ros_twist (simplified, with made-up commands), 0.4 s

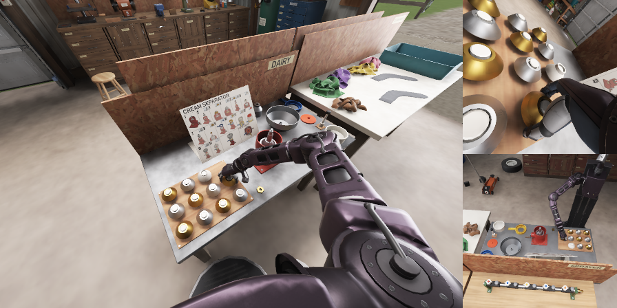R 493 -135 15, -4 -7 -100, 50 86 -8, 60, tips 13 4 105, 20 78 106, 6 75 105, -9 34 53, -18 33 48. Base. Head -18 50. Camera 124 -26 679, 61 -20 -77, -31 -95 0

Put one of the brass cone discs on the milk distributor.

twist: {linear: {x: 0.000, y: 0.000, z: 0.000}, angular: {x: 0.00, y: 0.00, z: 0.00}}
gripper: {position: 0.043}
thumb: {thumb_x: 0.001, thumb_y: 0.003, thumb_z: -0.001}
index: {index_x: 0.002, index_y: -0.009, index_z: -0.002}
middle: {middle_x: 0.000, middle_y: -0.013, middle_z: 0.000}
ring: {ring_x: 0.000, ring_y: 0.000, ring_z: -0.003}
little: {little_x: 0.000, little_y: 0.000, little_z: -0.007}
cmd_vel: {linear: {x: 0.000, y: 0.000}, angular: {z: 0.000}}
head: {pan: 0.00, tilt: 0.00}
